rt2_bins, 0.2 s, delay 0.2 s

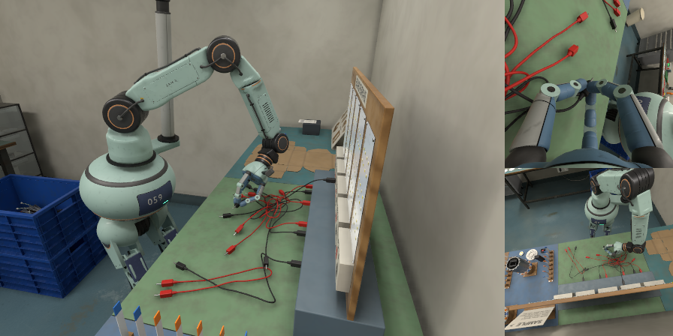R 350 115 70, -8 -79 -61, -89 -22 40, 4, tips 0 -12 146, 4 2 142, -10 9 146. Base. Camera 860 -543 556, -52 75 -40, 82 57 -1

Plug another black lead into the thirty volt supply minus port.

0 134 140 134 127 128 156 255 128 128 128 128 128 128 128 128 128 128 128 128
